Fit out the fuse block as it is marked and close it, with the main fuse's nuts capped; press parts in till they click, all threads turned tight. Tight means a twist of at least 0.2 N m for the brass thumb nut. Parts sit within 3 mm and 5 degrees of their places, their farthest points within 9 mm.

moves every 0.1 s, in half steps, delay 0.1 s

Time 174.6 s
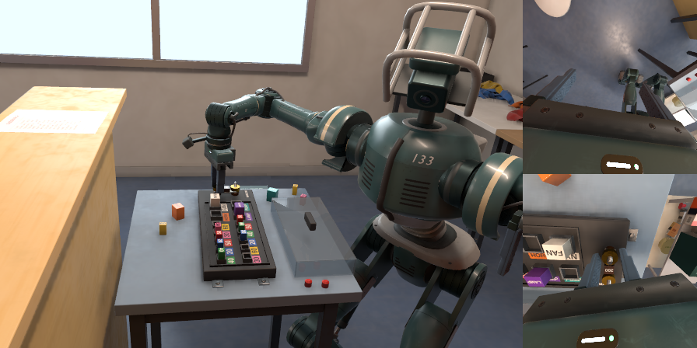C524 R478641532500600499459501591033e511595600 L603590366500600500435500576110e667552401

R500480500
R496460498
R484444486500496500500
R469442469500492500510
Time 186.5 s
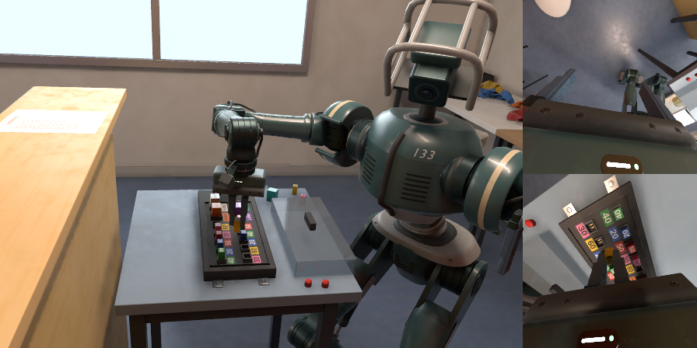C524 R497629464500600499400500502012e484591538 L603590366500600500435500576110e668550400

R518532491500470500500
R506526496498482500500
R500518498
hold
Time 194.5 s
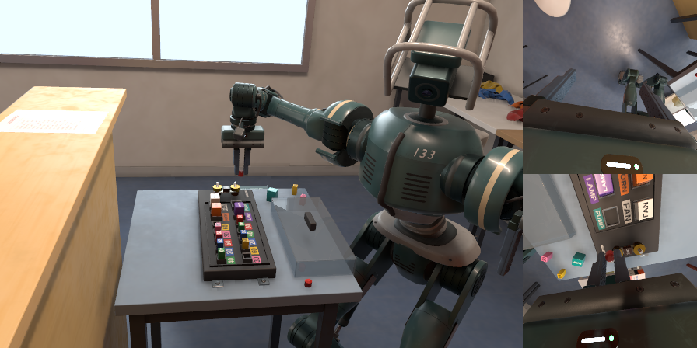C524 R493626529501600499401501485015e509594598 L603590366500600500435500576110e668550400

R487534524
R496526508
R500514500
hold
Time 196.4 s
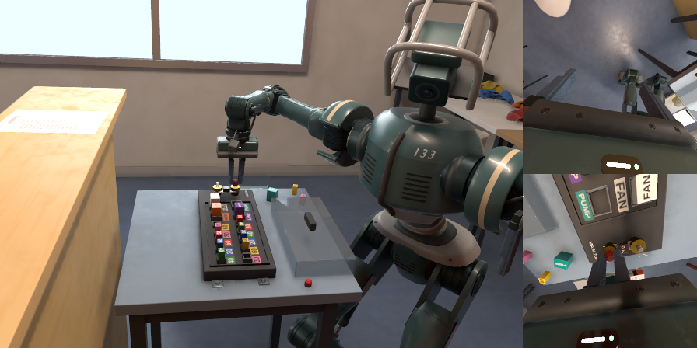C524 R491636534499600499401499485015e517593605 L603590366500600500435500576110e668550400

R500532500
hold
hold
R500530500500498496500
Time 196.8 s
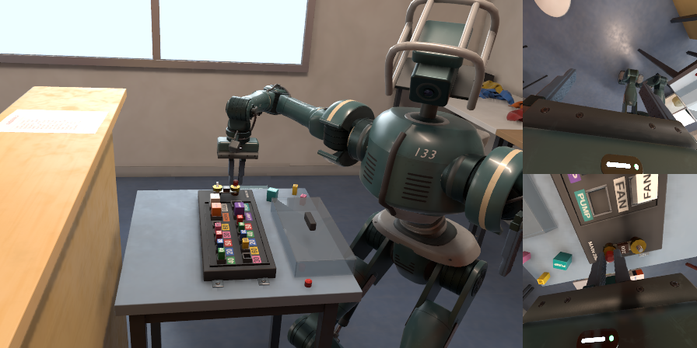C524 R491636534499600499401498485015e517593605 L603590366500600500435500576110e668550400

hold
hold
R500514500
R500502500500500498510
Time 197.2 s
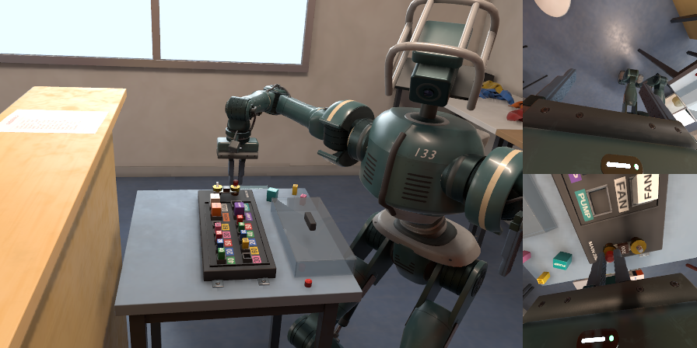C524 R491637534499600499401499484015e517593605 L603590366500600500435500576110e668550400

R500498500500500498509
hold
hold
R500494500
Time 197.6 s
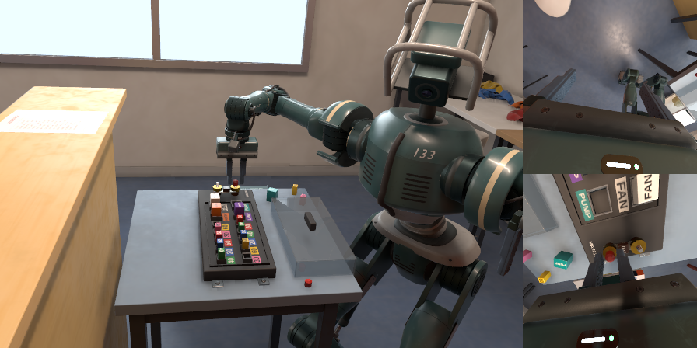C524 R491636534500600499401500484024e517593605 L603590366500600500435500576110e668550400

R500470500
R500444500
R498442500
R498458500
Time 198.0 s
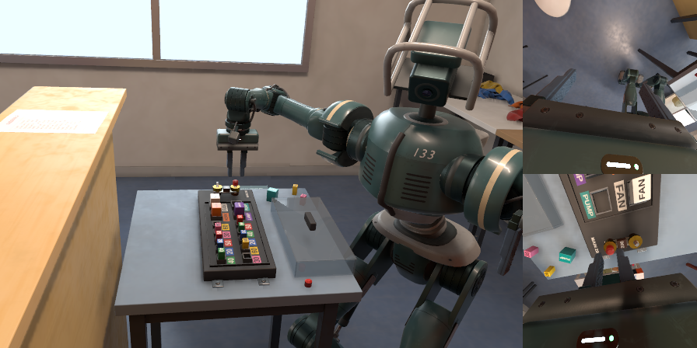C524 R491630534500600499401500484024e516593604 L603590366500600500435500576110e668550400

R500478500
hold
hold
hold
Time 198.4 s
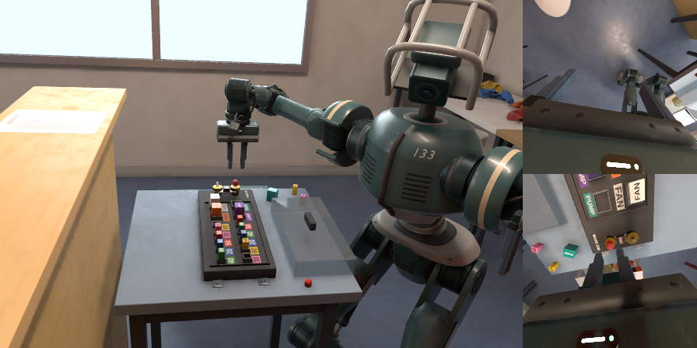C524 R491624534500600499401500484024e514593603 L603590366500600500435500576110e668550400

B498502498
B490508493
B480516486
B470523480
B464529475
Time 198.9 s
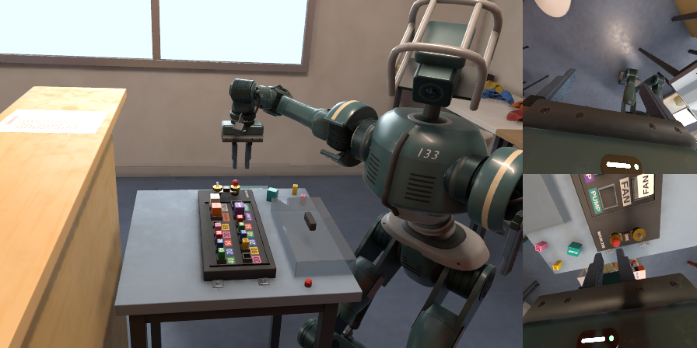C524 R496625537501600499401501486024e521593605 L604590366500600500436500577110e671550399

B459533472
B459534472
B462531474
B467527477
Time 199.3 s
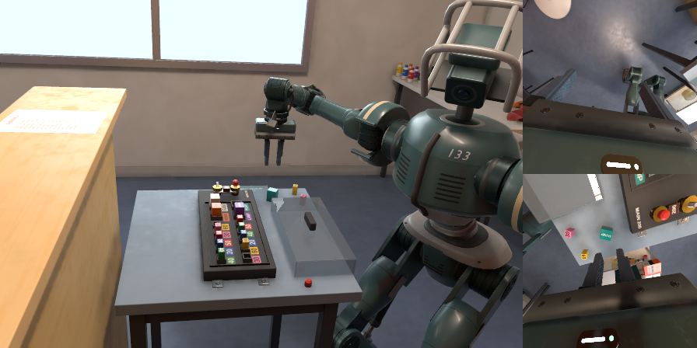C524 R520624546500600499400500494024e549593612 L615590368500600500442500582110e683550395

B475520482
B485512489
hold
hold
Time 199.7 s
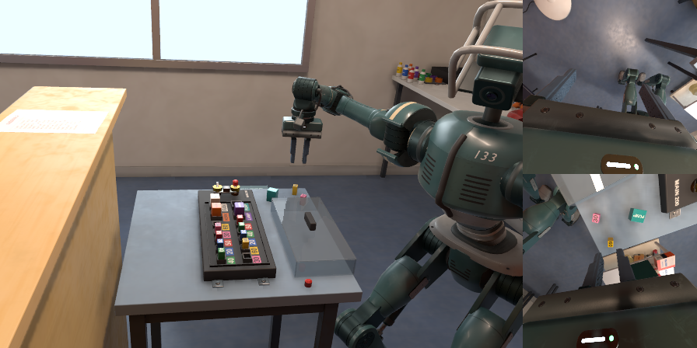C524 R536624551500600499400500499024e570593615 L622590368500600500446500584110e691550392

hold
hold
hold
hold
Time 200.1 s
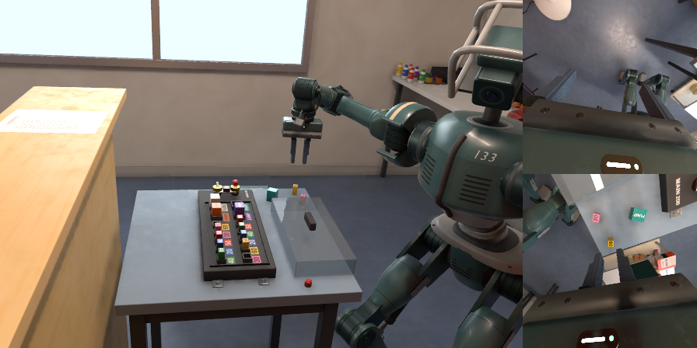C524 R536624551500600499400500499024e569593615 L621590368500600500447500585110e691550392

R488492494500510500500
R472486485500520500519
R453494473500524500500
R437512464500526500500
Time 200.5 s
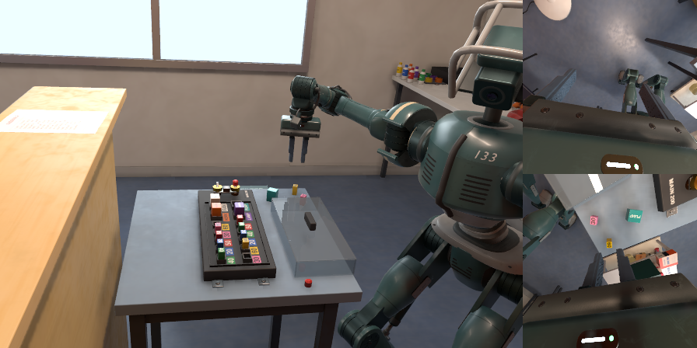C524 R535623550500600499400500504024e567593614 L622590368500600500447500585110e691550392

R435538464500526500500
R441558468500524500500
R461564479500524502500
R480560487500524502500
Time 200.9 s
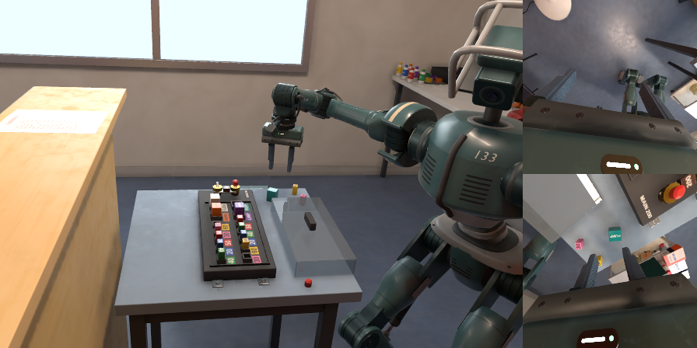C524 R521630543501600499403501524043e557595606 L622590368500600500447500585110e691550392

R494546496500518502500
R498530500500510500500
R500514500
hold
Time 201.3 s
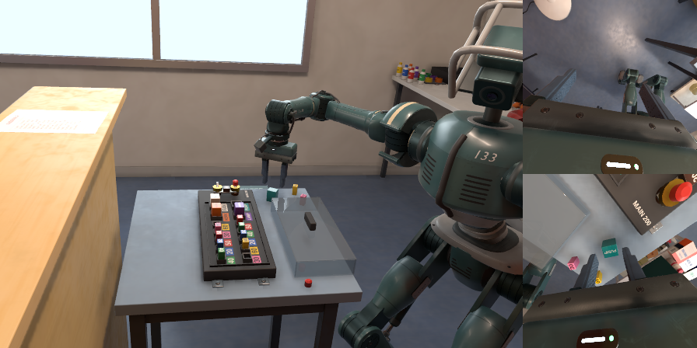C524 R518640541501600499407501537043e556596606 L622590368500600500447500585110e691550392

hold
hold
R500518500
R500536500500500502500
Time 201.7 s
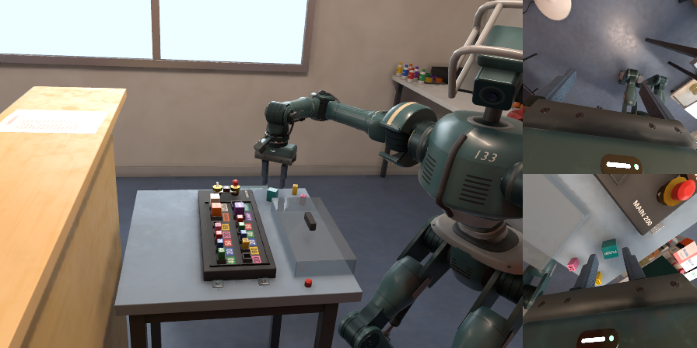C524 R518640541501600499407501537043e556596606 L622590368500600500447500585110e691550392

R500538500
R500526500
R500514500
hold
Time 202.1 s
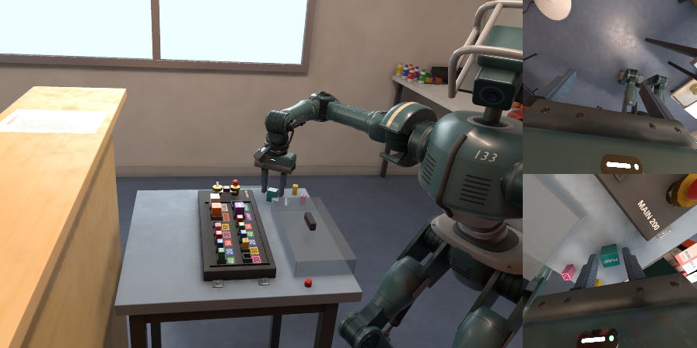C524 R518647541500600499407500537043e557597606 L622590368500600500447500585110e691550392

R500502500
R500500500500500500460
R500500500500500500460
R500500500500500500460
hold
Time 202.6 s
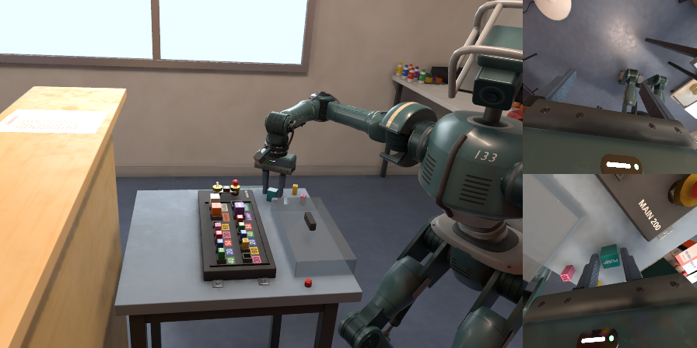C524 R518648541500600499407500537032e557597607 L622590368500600500447500585110e691550392

hold
hold
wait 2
R500488500500506500500
R498474498500514500500
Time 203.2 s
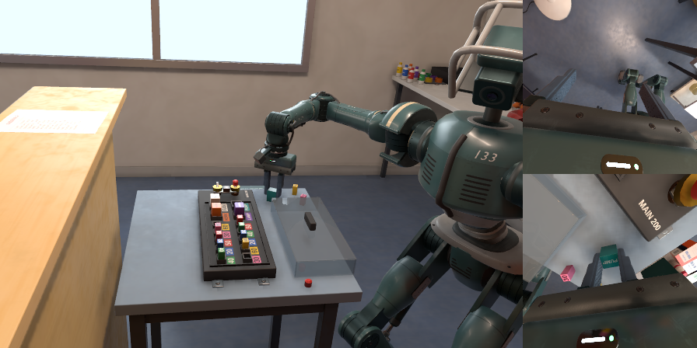C524 R518648541500600499407500537027e557597607 L622590368500600500447500585110e691550392

R494458494500526500500
R488450490500536500500
R481448479500538500500
R471454469500538500500
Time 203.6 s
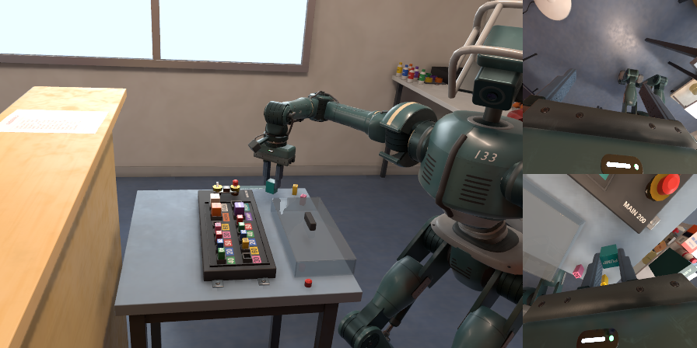C524 R517640540500600499415500553027e555596605 L622590368500600500447500585110e691550392

R461462461500540500500
R457472457500540500500e455496451
R455480455500540500500e460494449
R455486453500538500500
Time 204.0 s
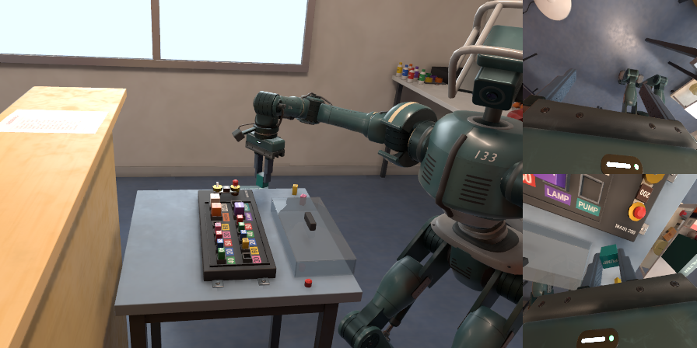C524 R509631531500600499436501577027e547597596 L621590368500600500447500585110e691550392

R453494451500538500500
R453496451500540502500
R453502453500540502500
R455508455500538500500
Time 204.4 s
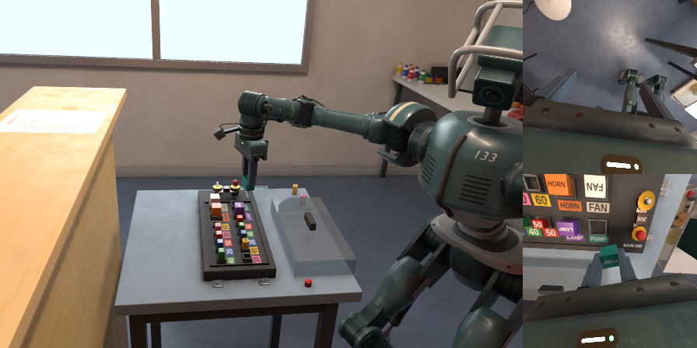C524 R500630522501600499457501590027e539596584 L621590368500600500447500585110e691550392

R467520465500536500500
R481528479500530502500
R492526492500518502500
R498518498
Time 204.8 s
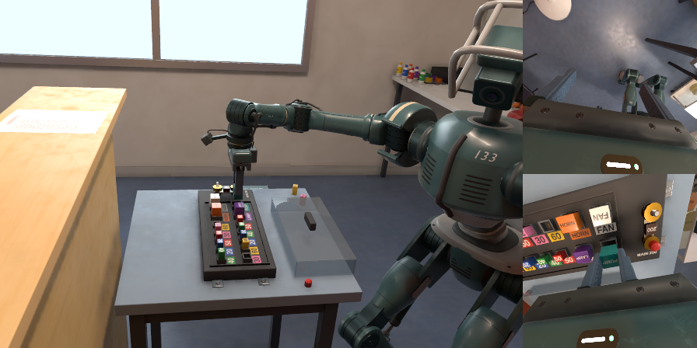C524 R493634514500600499484501599027e535597575 L622590368500600500447500585110e691550392

hold
R500504500500500500500
R500500500
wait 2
R500504500
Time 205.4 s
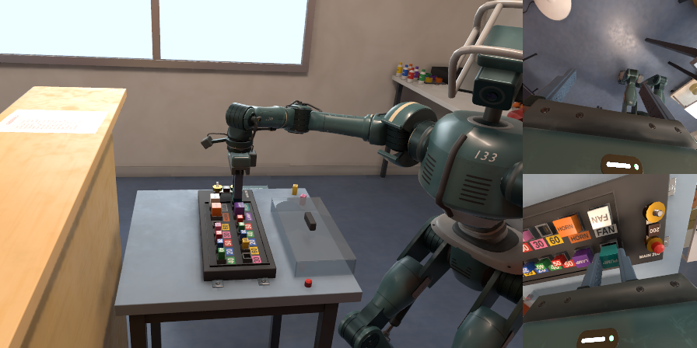C524 R493636514500600499485501599027e535598575 L622590368500600500447500585110e691550392

R500512500
R500520500
R502524500
R502526500
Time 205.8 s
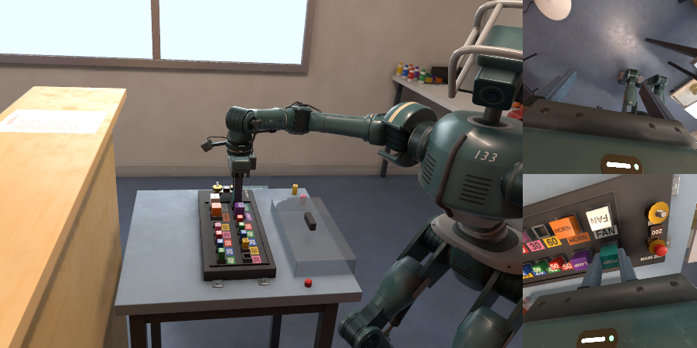C524 R493638514500600499485501599027e535599576 L622590368500600500447500585110e691550392

R500532500
R500534500
R500538500
hold
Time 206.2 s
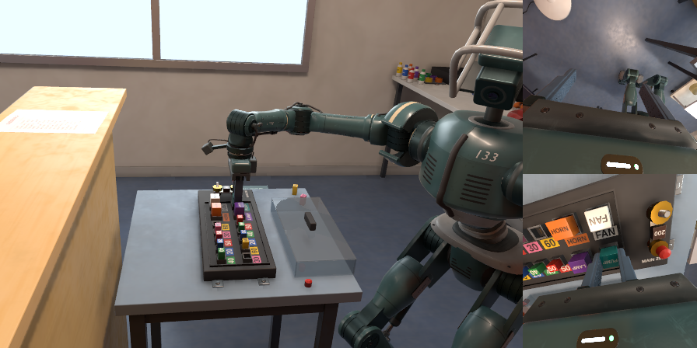C524 R493640514499600499485501599027e536600576 L622590368500600500447500585110e691550392

hold
hold
R500514500
R500502500500500498510
R500498500500500498509
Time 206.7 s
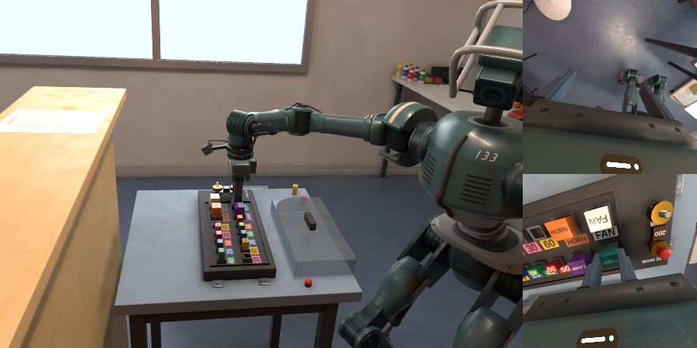C524 R493640514499600499485501599027e535600576 L622590368500600500447500585110e691550392

hold
hold
R500496498500498500500
R500482500500496500500
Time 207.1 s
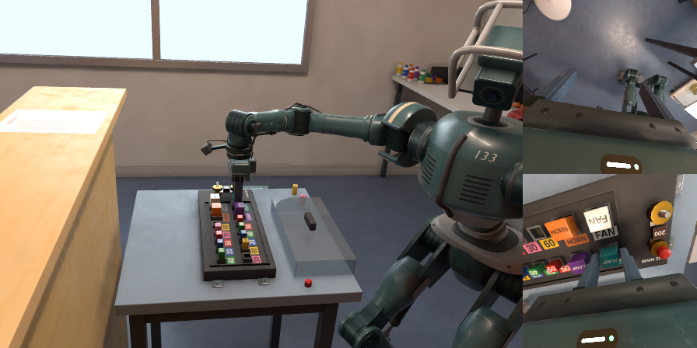C524 R493640514500600499485501599036e535600576 L622590368500600500447500585110e691550392

R506464502500494500500
R528458513500482500500
R553464526500468500493
R573476538500462500500
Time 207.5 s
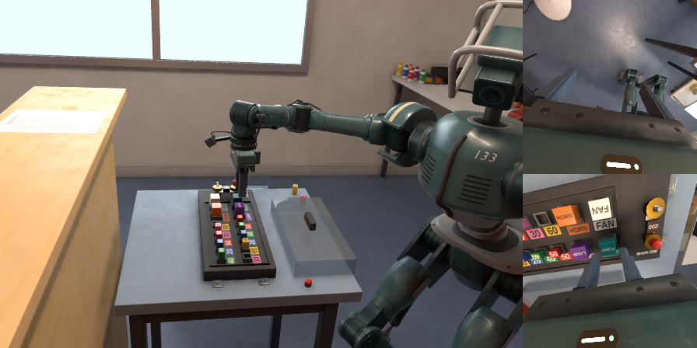C524 R497633516500600499475501597035e536598577 L621590368500600500447500585110e691550392

R583488542500460500500
R589496543500460498500
R591500543500460498500
R591504543500460498500
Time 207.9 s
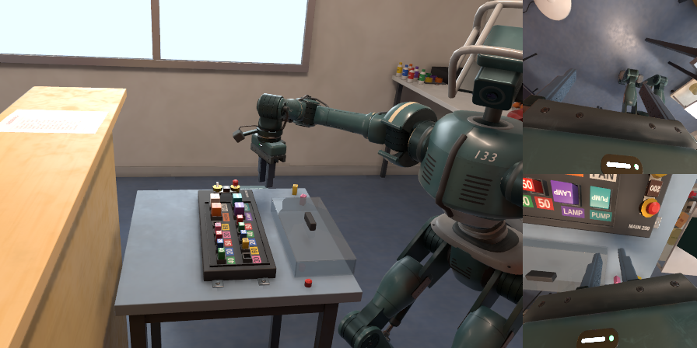C524 R514631524500600499449501586029e543597590 L622590368500600500447500585110e691550392

R589508543500460498500
R589516543500460498500
R585524541500460498500
R569534532500460498500
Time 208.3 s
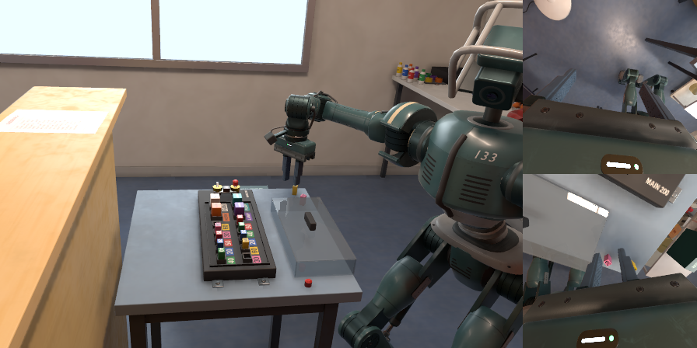C524 R530632532500600499429501570029e553596603 L622590368500600500447500585110e691550392

R547540523500462500500
R524536511500472500500
R508526504500484498500
R502514500500492498500
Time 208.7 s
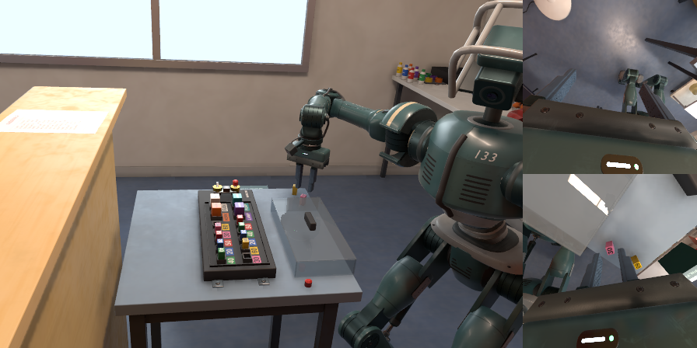C524 R541640537500600499413500548029e562594610 L622590368500600500447500585110e691550392

hold
hold
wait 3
R498498500
hold
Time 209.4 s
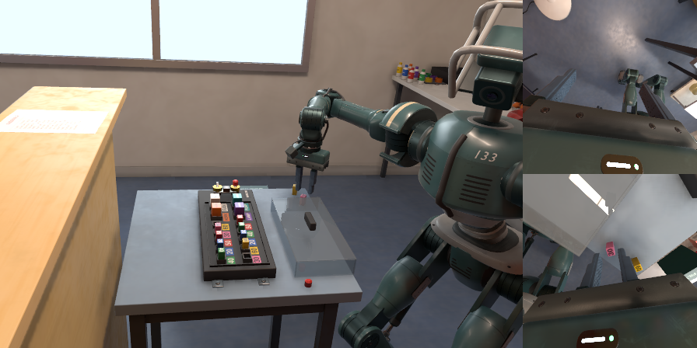C524 R541641537501600499412501547029e562595610 L622590368500600500447500585110e691550392

R498500500
hold
hold
R500516500500498500500
R500532498502494500500
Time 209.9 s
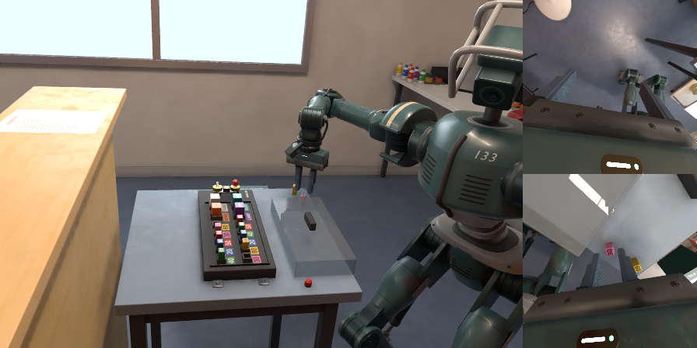C524 R541641537500600499411501547029e562595610 L622590368500600500447500585110e691550392

R500532500
R500524500
R500512500
R500506500
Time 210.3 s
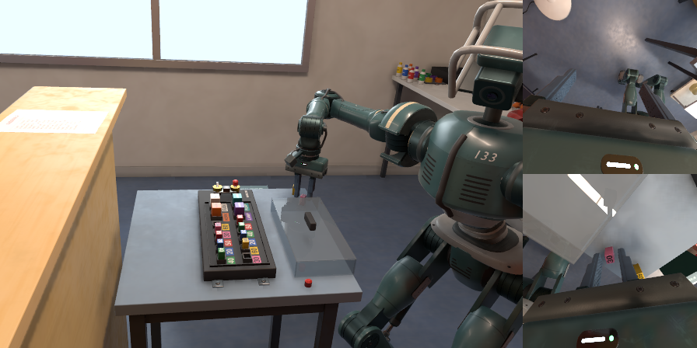C524 R541648537501600500410501544029e562595610 L622590368500600500447500585110e691550392

hold
hold
R500500500498500500471
hold
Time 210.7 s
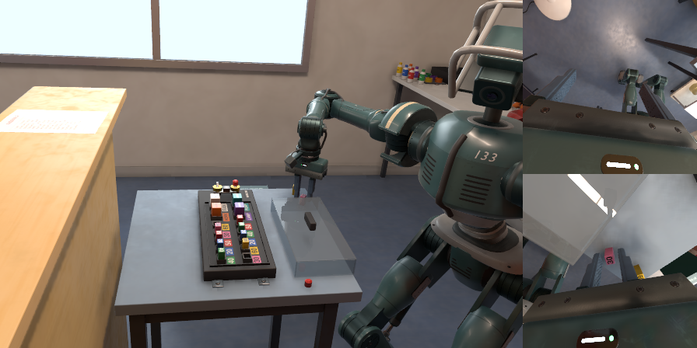C524 R541648537500600499410501544029e562595610 L622590368500600500447500585110e691550392

R500500500500500500500
hold
hold
hold
